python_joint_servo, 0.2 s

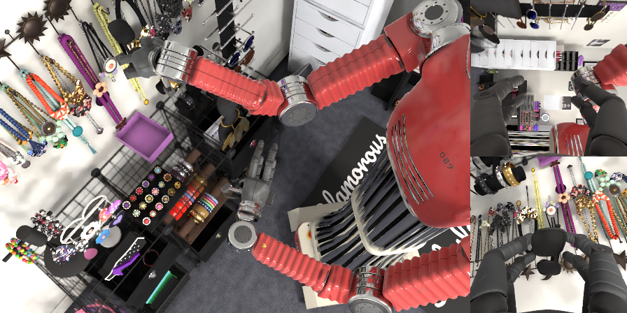R joints 61 -9 5 73 -49 -92 -47, 717 -349 1309, 49 -64 -59, 84 53 13, 42, tips 18 -29 146, 18 29 146, -18 31 146, -18 -31 146. L joints 35 8 -39 73 -65 81 -83, 423 -115 1119, -42 -91 -1, 0 -1 100, 79, tips 18 48 147, 18 -48 147, -18 -48 147, -18 48 146. Torso joints 621. Camera 511 324 2089, 0 -42 -91, -99 13 -6
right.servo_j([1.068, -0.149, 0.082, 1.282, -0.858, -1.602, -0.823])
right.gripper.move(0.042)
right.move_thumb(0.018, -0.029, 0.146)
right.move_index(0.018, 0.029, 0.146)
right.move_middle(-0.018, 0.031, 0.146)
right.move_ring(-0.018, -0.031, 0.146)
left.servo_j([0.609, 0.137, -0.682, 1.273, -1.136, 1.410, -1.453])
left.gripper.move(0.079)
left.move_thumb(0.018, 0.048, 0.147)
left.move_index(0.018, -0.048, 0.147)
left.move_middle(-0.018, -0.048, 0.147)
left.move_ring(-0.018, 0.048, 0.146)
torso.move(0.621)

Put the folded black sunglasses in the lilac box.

right.servo_j([1.187, -0.106, 0.161, 1.073, -0.731, -1.607, -0.957])
right.gripper.move(0.027)
right.move_thumb(0.018, -0.018, 0.143)
right.move_index(0.018, 0.012, 0.142)
right.move_middle(-0.018, 0.013, 0.142)
right.move_ring(-0.018, -0.014, 0.142)
left.gripper.move(0.080)
left.move_thumb(0.018, 0.047, 0.146)
left.move_index(0.018, -0.047, 0.146)
